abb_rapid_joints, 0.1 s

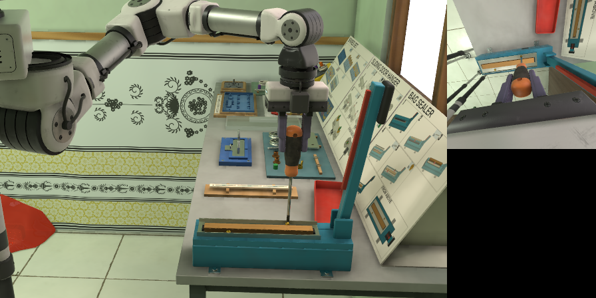R joints -54 111 83 106 68 90 -131, 704 -19 1062, 0 0 -100, 98 -21 0, 31. Torso joints 659. Base. Camera 311 -921 1423, 25 90 -36, 96 -27 1
MoveAbsJ [-54.2,110.5,83.1,106.5,68.3,90.5,-131.3], vmax, fine, tool0;
g_MoveTo 31.3;
Set_torso [659.1];
Set_base [0.0,0.0,0.0];

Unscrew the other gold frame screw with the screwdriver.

MoveAbsJ [-53.5,106.7,80.4,106.5,71.1,94.2,-102.8], vmax, fine, tool0;
g_MoveTo 21.7;
Set_base [-0.1,0.1,0.0];
